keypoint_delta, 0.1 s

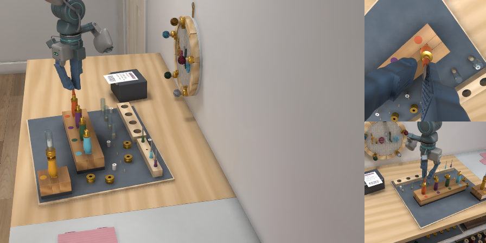R -314 656 1323, 0 100 -1, 61 1 80, 13. Base. Camera 822, 2 51 86, 100 -4 0

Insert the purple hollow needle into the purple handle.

R501490501500500501500499501 B500500500
